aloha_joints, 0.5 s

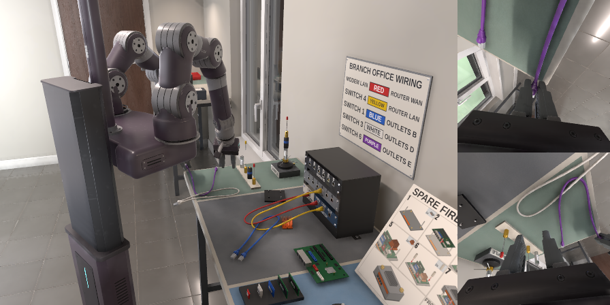R joints -19 11 84 68 -53 -8 38, 408 -43 133, 30 22 -93, -59 81 0, 32. L joints 4 42 78 64 15 -38 49, 418 248 34, 52 19 -83, -81 43 -41, 12. Torso joints 911. Base. Camera -544 -1020 735, 65 66 -38, 71 -70 -2
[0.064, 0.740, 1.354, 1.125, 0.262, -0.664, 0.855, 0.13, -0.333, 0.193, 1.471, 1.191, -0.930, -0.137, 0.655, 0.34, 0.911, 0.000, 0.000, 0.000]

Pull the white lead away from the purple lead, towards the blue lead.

[0.063, 0.740, 1.353, 1.125, 0.264, -0.663, 0.854, 0.00, -0.277, 0.073, 1.601, 1.192, -0.882, -0.130, 0.613, 0.34, 0.911, 0.000, 0.000, 0.000]
